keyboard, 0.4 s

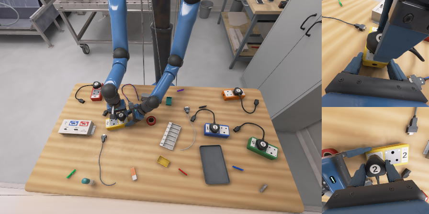R -261 765 420, 1 100 -5, -97 0 -23, 54. L -239 817 420, -79 59 -19, -23 0 97, 70. Base. Camera 1701, -2 85 53, 100 3 0

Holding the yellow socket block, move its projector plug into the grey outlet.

R> a26 r8 s6 x10 L> r6 j1 x10
